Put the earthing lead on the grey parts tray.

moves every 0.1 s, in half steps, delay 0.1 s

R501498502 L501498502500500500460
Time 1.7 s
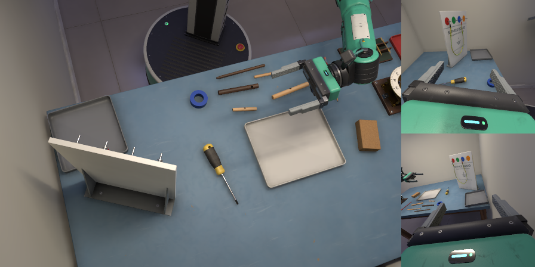C570 R396684435539519410408504460110e424723545 L563694349406520471475519595110e636712451

L491496496502496499460
L474494489504488499460
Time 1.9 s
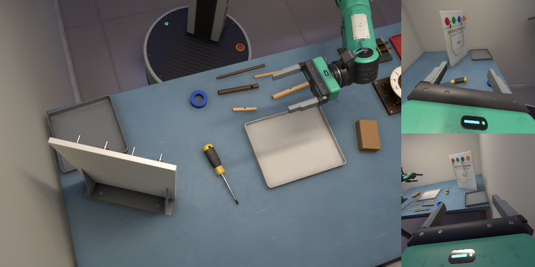C570 R396684435539519410408504460110e424723545 L563694348407520471474519595074e636712450

L454494477508480498460
L437492466511472495500
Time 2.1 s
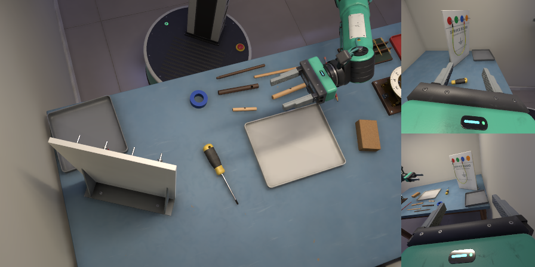C570 R396684435539519410408504460110e424723545 L558693346409522465468517593047e635712449

L427488460513468494500e479502462
L424488459513466496500e464508458
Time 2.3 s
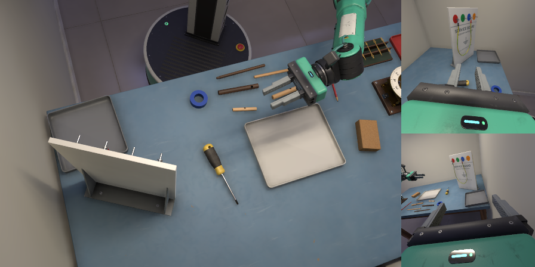C570 R396684435539519410408504460110e424723545 L550692341414526456458513590034e633712445

L424488459513464496500e445516453
L424486459513464494500e426522450
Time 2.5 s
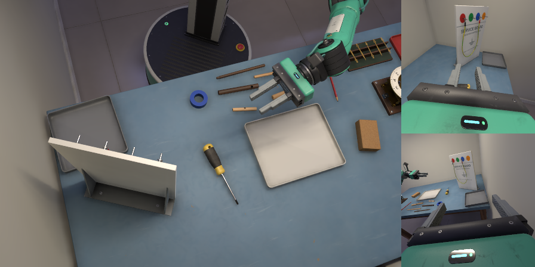C570 R396684435540519410408504460110e424723545 L542691337420529447447509584034e628714440

L425486461513464496500e403528450
L425486461513464496500e385528451
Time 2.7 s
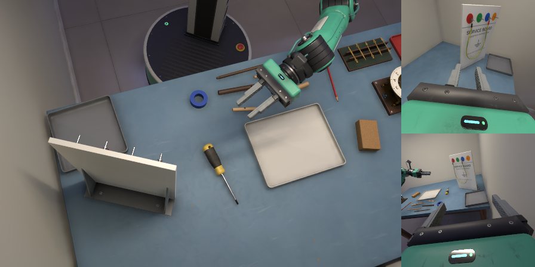C570 R396684435539519410408504460110e424722545 L534690332428533439437506577034e618717435

L425488461513464494500
L427488460513464494500
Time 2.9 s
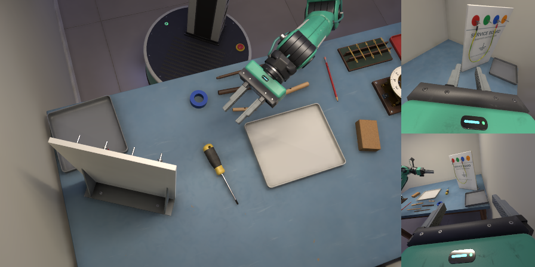C570 R396684435539519410408504460110e424723545 L526689328437537432427504569034e605719430

L437490466512468497500
L452492476510476497500
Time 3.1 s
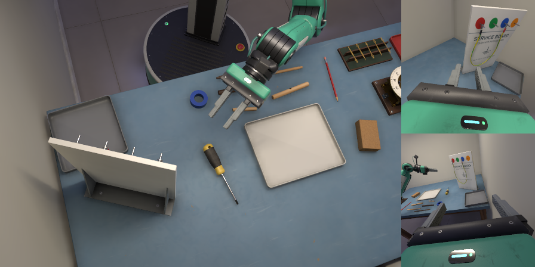C570 R396684435539519410408504460110e424723545 L519688323446541426420502560034e593720426

L464494483508482498500e459484464
L462490484508484498500e540444427
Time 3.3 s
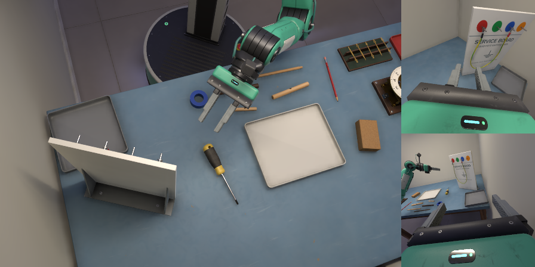C570 R396684435540519410408504460110e424723545 L515688321452544424416501554034e588719422

L462490484506484498500e607388383
L470494481505484496500e612352373
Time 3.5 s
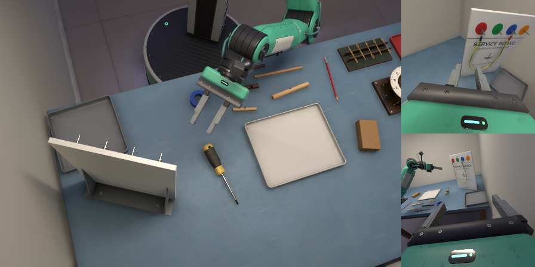C570 R396684435539519410408504460110e425722545 L510686320457546422413500549034e598708411

L476502482508484498500e568360392
L474498482510482497500e517390419
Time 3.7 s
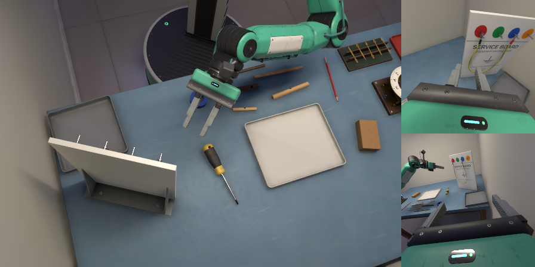C570 R396684435539519410408504460110e425723545 L507686317462548421410500543034e606693399

R499500504 L464496481510480497500e473414433
R499498504 L447490475512476497500e433426438
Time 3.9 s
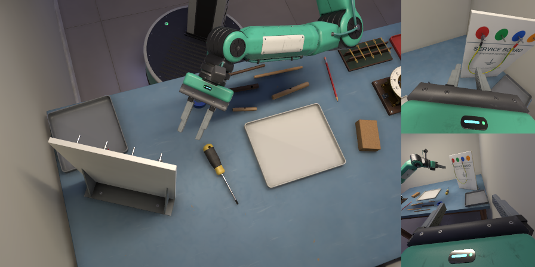C570 R396684435540519410408504460110e424723545 L504686315469551420407500536034e604684392

L441490473512474497500e411442448
L450490478510478497500e416460465
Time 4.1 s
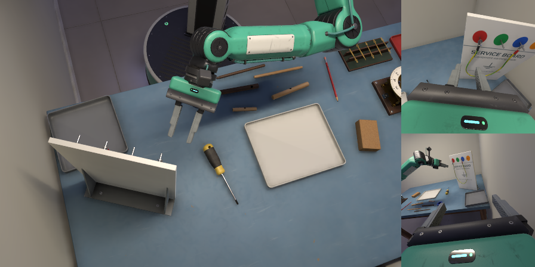C570 R396684435540519410408504460110e425723545 L497685312477554419404500527034e595678386

L468492488508484498500e439478482
L488494495e469490492
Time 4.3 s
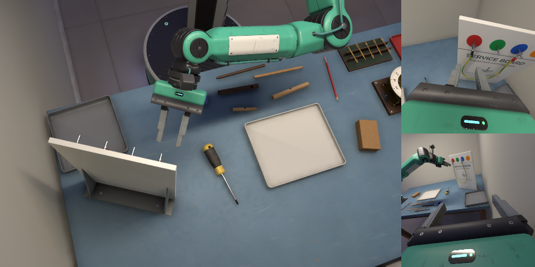C570 R396684435540519410408504460110e425722545 L493685310483557420402500521034e588675384

hold
R504498501
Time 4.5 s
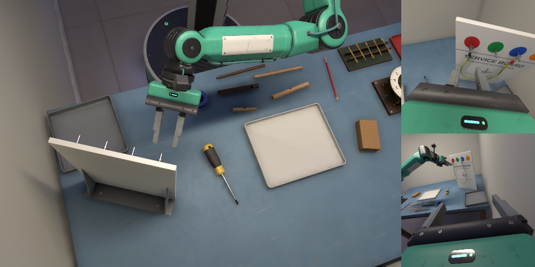C570 R396684435540519410408504460110e425722545 L493685309484557420402500520034e587675384

hold
hold
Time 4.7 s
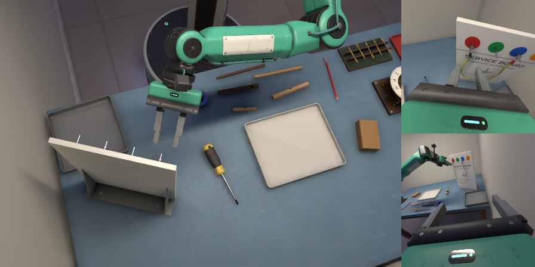C570 R396684435539519410408504460110e425722545 L493685310483557420402500520034e587675384

hold
hold
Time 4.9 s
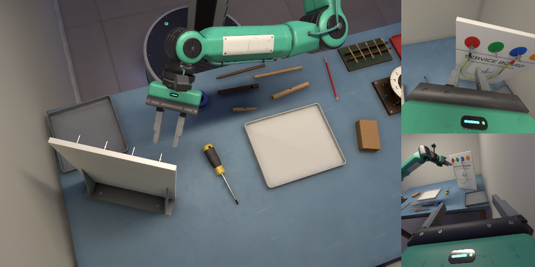C570 R396684435539519410408504460110e425722545 L493685309483557420402500520034e587675384

L505498503
hold
hold
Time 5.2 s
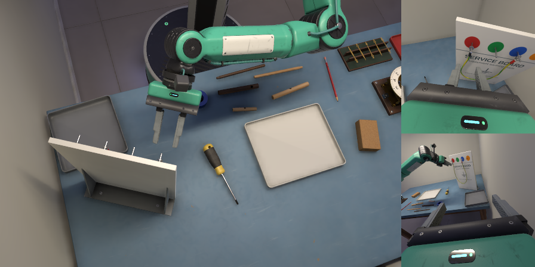C570 R396684435540519410408504460110e425722545 L493685310483557420402500520034e588675384

hold
L496498485e493482491
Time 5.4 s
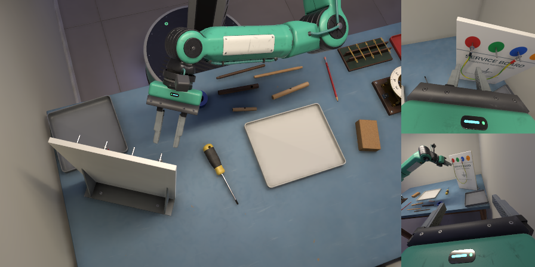C570 R396684435540519410408504460110e425722545 L493685310483557420402500520034e588675384

L491500469e491464484
L489500461e489458482
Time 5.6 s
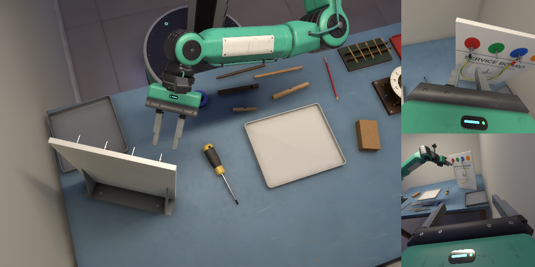C570 R396684435540519410408504460110e425723545 L492685306484557420402500520034e587671382

L492504465500502500500e487464485
L493504469e485476490
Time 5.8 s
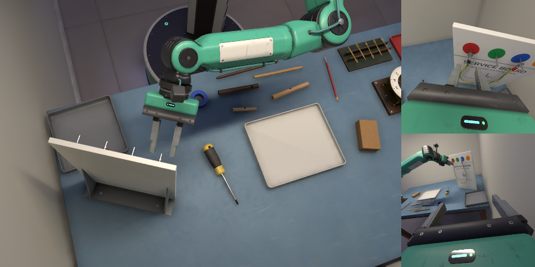C570 R396684435540519410408504460110e425723545 L491685302483557420402500520034e586667381

L497504474
L498502486
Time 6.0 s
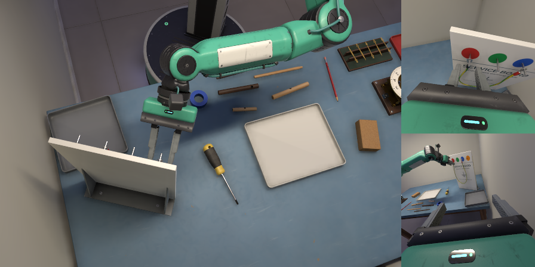C570 R396684435540519410408504460110e425723545 L490686299483557420402500521034e584666380

hold
L502498501
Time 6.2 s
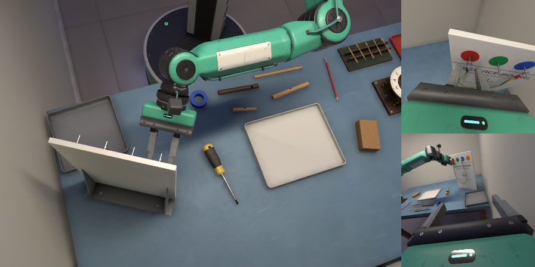C570 R396684435540519410408504460110e425723545 L490686298483557420402500521034e584666380

L504498501500500500466
hold
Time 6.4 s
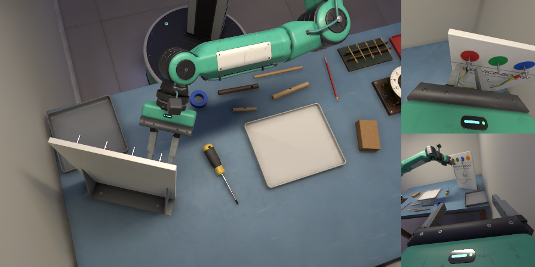C570 R396684435540519410408504460110e425723545 L490686298483557420402500521021e584666380

hold
hold
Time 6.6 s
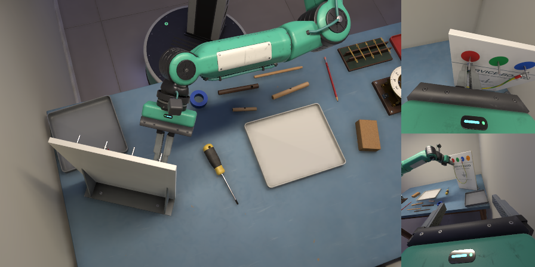C570 R396684435540519410408504460110e425723545 L490686298483557420402500521006e584666380

hold
hold
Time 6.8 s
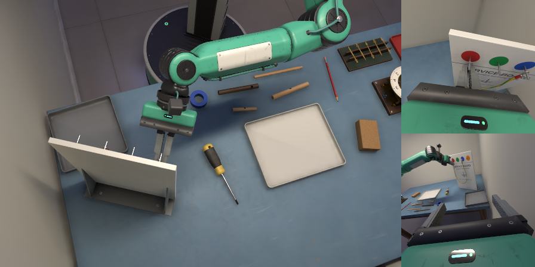C570 R396684435540519410408504460110e425723545 L490686298483557420402500521006e584666380

hold
L505498517
L507496531
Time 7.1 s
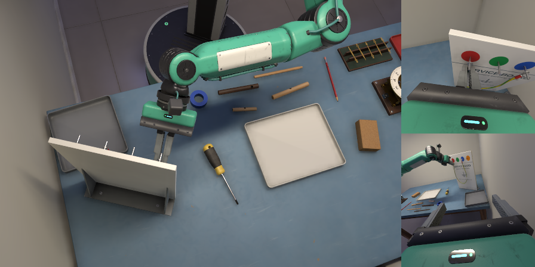C570 R396684435540519410408504460110e425723545 L490686298483557420402500521006e584666380

L507498540
L505500540
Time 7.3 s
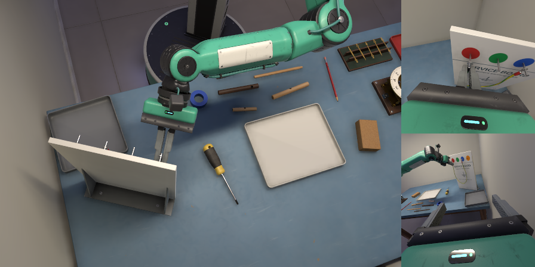C570 R396684435540519410408504460110e425723545 L491686302483557420402500521006e586667381

L499506540501496504500e506498500
L486514539503492510500e495492497
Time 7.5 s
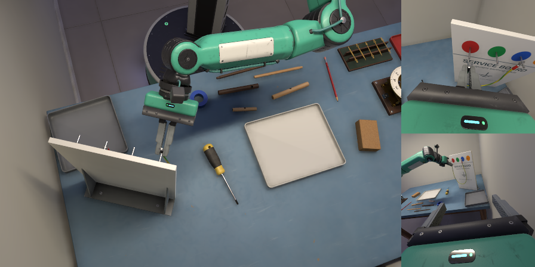C570 R396684435540519410408504460110e425723545 L491687306483557420402500521006e587667381

L464528543507486517500e472494495
L447542548510482522500e457490493
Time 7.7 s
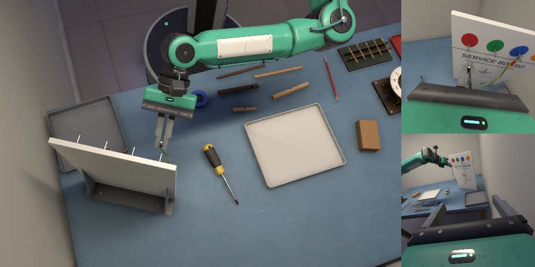C570 R396684435540519410408504460110e425723545 L488689310483558420402495517006e585667381

L437550551509478526500e446482492
L436552553509478526500e442474491
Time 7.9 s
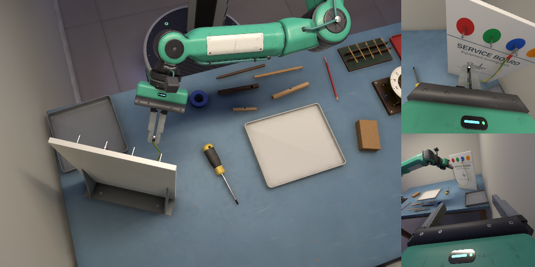C570 R396684435540519410408504460110e425723545 L482694315484559421401486509006e580665380

L434552554512478528500e436478495
L436550553512478528500e433480498
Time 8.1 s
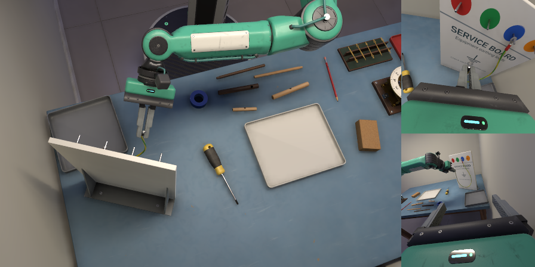C570 R396684435540519410408504460110e425723545 L475700321485560421403476501006e574662379

L436550553512478528500e428480501
L436550553509478526500e424478504
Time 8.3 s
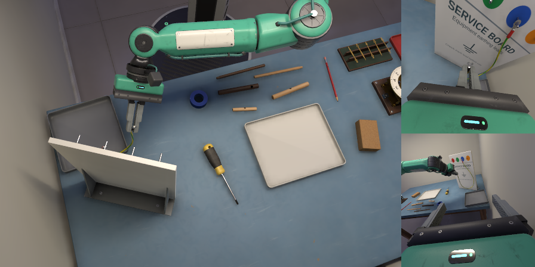C570 R396684435540519410408504460110e425723545 L468706326485562423406466492006e566660379

L436552553509478526500e422490511
L436552553510480528500e426502516
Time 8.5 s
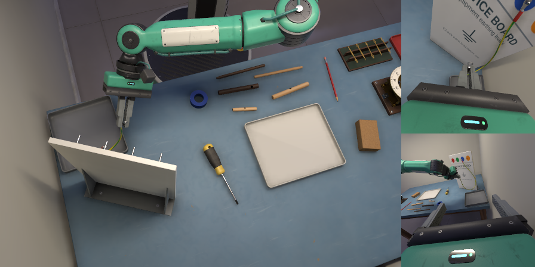C570 R396684435540519410408504460110e425723545 L461711331485562423411458483006e558659380

L436552553512480528500e432524525
L436550553512478528500e432542533
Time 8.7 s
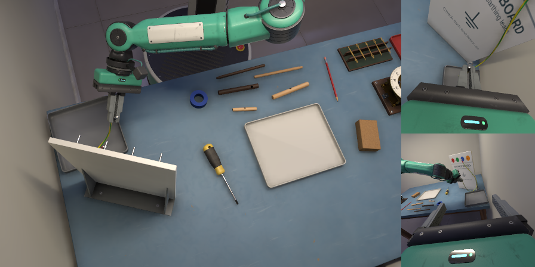C570 R396684435540519410408504460110e425722545 L453717337484564425417449475006e551661382

L434550554510478528500e435554541
L435552551509478526500e434550545
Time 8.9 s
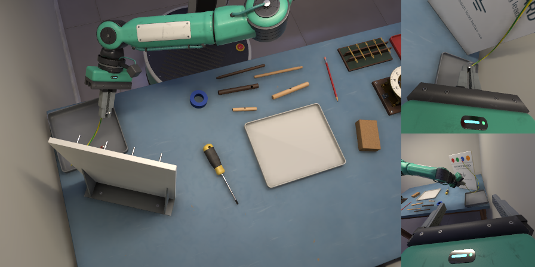C570 R396684435540519410408504460110e425723545 L446723342484565426425443466006e544666386

L441552550509478526500
L446550546509480526500
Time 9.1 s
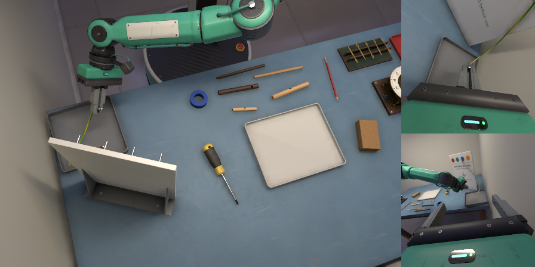C570 R396684435540519410408504460110e425723545 L439728347484566427434437458006e537671391

L458550535507482525500
L472550525506484521500
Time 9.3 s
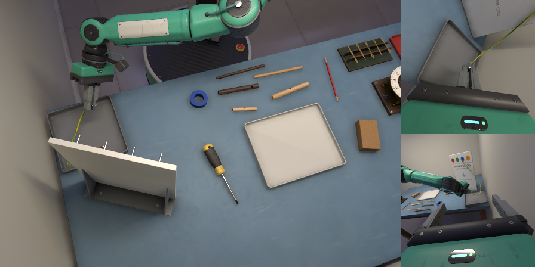C570 R396684435540519410408504460110e425723545 L433734351482567428444433451006e533676396

L486554516508486521500
L494558510507486519500
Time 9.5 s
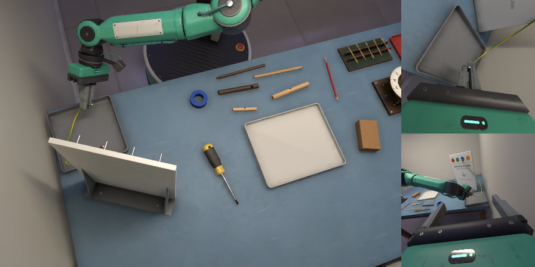C570 R396684435540519410408504460110e425723545 L430740353482567428452430447006e530680400

L499552504507488517500e488526524
L501540504504490513500e488512516
